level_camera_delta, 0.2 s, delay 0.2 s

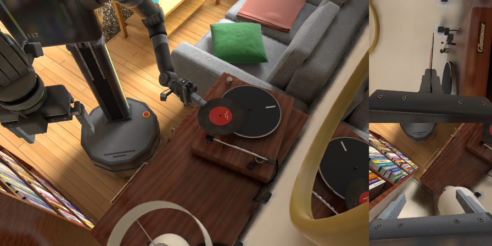R -264 465 248, 0 100 0, 99 0 15, 110. L 55 864 583, 70 -11 -71, 8 99 -8, 1. Camera 998, -2 87 50, 100 2 0

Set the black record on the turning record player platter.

R500500500 L576507529507473512499
